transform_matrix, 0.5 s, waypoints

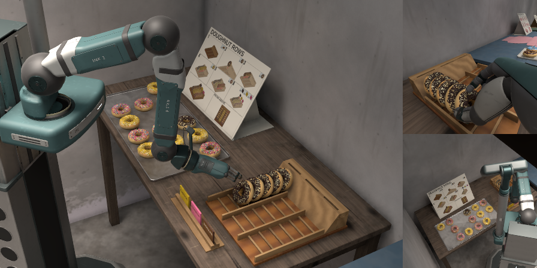R 553 170 887, 40 62 -68, 89 -43 14, 21, tips 16 22 124, 15 72 126, 6 43 74. Base. Camera 836 -1047 1903, -25 78 -57, 95 31 1
matrix: 0.208 0.891 0.404 0.553 0.659 -0.433 0.615 0.170 0.723 0.138 -0.677 0.887; gripper: 0.021; thumb: 0.016 0.022 0.124; index: 0.015 0.072 0.126; middle: 0.006 0.043 0.074
base: 0.000 0.000 0.000

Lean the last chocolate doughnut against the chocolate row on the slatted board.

matrix: -0.149 0.984 0.094 0.463 0.873 0.086 0.481 0.299 0.465 0.153 -0.872 0.885; thumb: 0.016 0.021 0.124; index: 0.015 0.071 0.126
